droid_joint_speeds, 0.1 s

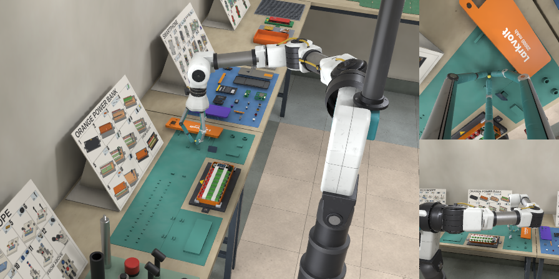R joints 63 62 -73 77 -101 79 -2, 544 -417 18, 0 0 -100, -96 -27 0, 12, tips 0 -12 199, 11 6 199, -11 6 199. Torso joints 406. Base. Camera 65 1356 1227, 20 -81 -55, -96 -27 6

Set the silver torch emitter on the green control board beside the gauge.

[0.00, 0.00, 0.00, 0.00, 0.00, 0.00, 0.00, 0.98, 0.000, 0.020, 0.000, -0.017, -0.007, 0.000, 0.016, -0.009, 0.000, 0.000, 0.000, 0.000, 0.00]
